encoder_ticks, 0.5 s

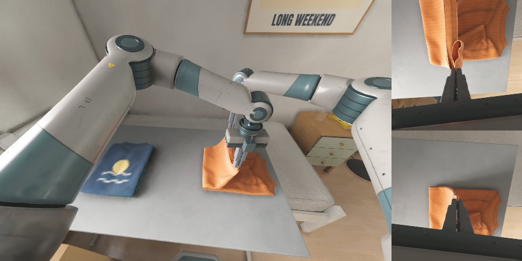R joints 100 25 -101 81 97 -82 -119, 709 -131 224, 7 1 -100, -9 -100 -1, 4. L joints 110 -2 -105 101 107 -71 102, 469 -130 224, 0 0 -100, 8 -100 0, 3. Torso joints 672. Base. Camera 141 7 666, 76 7 -65, 9 -100 0
3187,2330,896,2975,3149,1118,691,4,3298,2028,848,3201,3268,1240,3212,3,672,0,0,2048

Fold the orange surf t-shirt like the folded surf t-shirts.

3187,2333,896,2977,3148,1119,690,0,3297,2024,848,3197,3269,1239,3212,0,672,0,0,2048
